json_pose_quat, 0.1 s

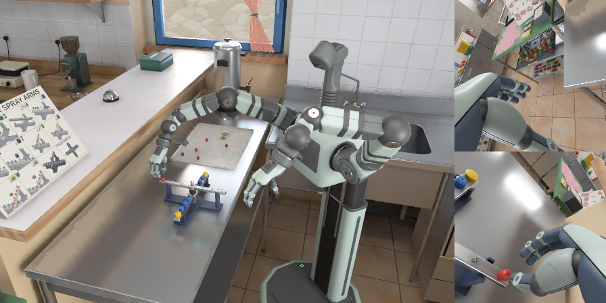R 642 -315 135, 0 0 -100, 82 57 0, 21, tips 13 23 105, 20 57 105, 5 56 105, -9 34 55. L 496 267 354, 0 0 -100, -100 0 0, 81, tips 13 10 103, 18 -89 104, 3 -89 105, -11 -90 102. Base. Camera 975 1039 1005, -38 -79 -49, -90 43 0
{"right": {"position": [0.642, -0.315, 0.135], "rotation": [0.000, -0.462, -0.887, 0.001], "gripper": 0.021, "thumb": [0.013, 0.023, 0.105], "index": [0.020, 0.057, 0.105], "middle": [0.005, 0.056, 0.105], "ring": [-0.009, 0.034, 0.055]}, "left": {"position": [0.496, 0.267, 0.354], "rotation": [0.001, 0.707, -0.707, -0.001], "gripper": 0.081, "thumb": [0.013, 0.010, 0.103], "index": [0.018, -0.089, 0.104], "middle": [0.003, -0.089, 0.105], "ring": [-0.011, -0.090, 0.102]}, "base": [0.000, 0.000, 0.000]}

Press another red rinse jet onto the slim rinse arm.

{"right": {"position": [0.618, -0.338, 0.151], "rotation": [0.000, -0.458, -0.889, 0.001], "gripper": 0.022, "thumb": [0.013, 0.022, 0.105]}, "left": {"position": [0.494, 0.268, 0.354], "rotation": [0.001, 0.707, -0.707, 0.000]}}
